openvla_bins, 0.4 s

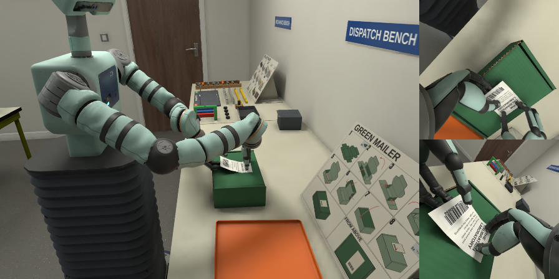R 131 84 1008, 5 91 41, 9 -42 90, 34, tips 13 15 105, 17 62 105, 3 62 105. L 46 68 1000, 93 28 23, 35 -87 -35, 21, tips 13 -23 105, 18 -56 105, 3 -59 104. Base. Camera 585, -5 -91 -41

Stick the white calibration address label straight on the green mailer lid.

128 128 128 128 128 128 61 128 128 128 128 128 128 128 128 128 127 127 128 128 128 128 65 128 128 128 128 128 128 129 131 129 128 128 128
